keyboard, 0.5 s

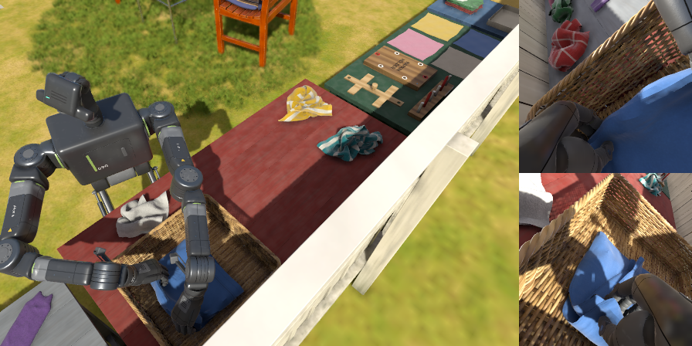R -332 1116 419, -1 100 -8, 75 6 66, 1, tips 17 54 118, 21 72 125, 3 68 126, -12 66 122, -28 69 109. L -192 1117 310, 16 99 5, 61 -14 78, 3, tips 19 -56 118, 20 -77 125, 4 -72 126, -13 -70 121, -28 -73 109. Base. Camera 1951, 1 79 61, 100 -2 0

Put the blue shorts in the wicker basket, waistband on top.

R> f2 x1 L> a1 f1 x3 thumb 0 -1 0 index 0 2 0 middle 0 1 -1 ring 0 2 0 little 0 2 0
